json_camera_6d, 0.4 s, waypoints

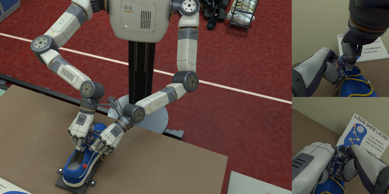R -230 193 1090, 1 83 56, -42 51 -75, 4, tips 17 33 106, 18 60 108, 7 44 71, -10 41 63, -21 39 58. L -212 203 1086, -73 65 22, 11 -20 97, 0, tips 18 -38 106, 19 -51 108, 6 -44 67, -10 -40 59, -21 -40 54. Base. Camera 1945, 4 -65 -76
{"right": {"position": [-0.230, 0.193, 1.090], "rotation": [0.909, 0.227, -0.348, -0.416, 0.514, -0.750], "gripper": 0.004, "thumb": [0.017, 0.033, 0.106], "index": [0.018, 0.060, 0.108], "middle": [0.007, 0.044, 0.071], "ring": [-0.010, 0.041, 0.063], "little": [-0.021, 0.039, 0.058]}, "left": {"position": [-0.212, 0.203, 1.086], "rotation": [-0.677, -0.732, -0.076, 0.110, -0.203, 0.973], "gripper": 0.000, "thumb": [0.018, -0.038, 0.106], "index": [0.019, -0.051, 0.108], "middle": [0.006, -0.044, 0.067], "ring": [-0.010, -0.040, 0.059], "little": [-0.021, -0.040, 0.054]}, "base": [0.000, 0.000, 0.000]}

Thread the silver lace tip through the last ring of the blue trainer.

{"right": {"position": [-0.230, 0.193, 1.090], "rotation": [0.909, 0.228, -0.349, -0.416, 0.516, -0.749], "gripper": 0.005, "thumb": [0.017, 0.033, 0.106], "index": [0.018, 0.061, 0.108], "middle": [0.007, 0.044, 0.074], "ring": [-0.010, 0.041, 0.065], "little": [-0.021, 0.039, 0.060]}, "left": {"position": [-0.200, 0.209, 1.086], "rotation": [-0.679, -0.730, -0.075, 0.112, -0.204, 0.973], "gripper": 0.000, "thumb": [0.019, -0.043, 0.103], "index": [0.021, -0.046, 0.104], "middle": [0.006, -0.044, 0.064], "ring": [-0.010, -0.041, 0.057], "little": [-0.021, -0.041, 0.052]}, "base": [0.000, 0.000, 0.000]}
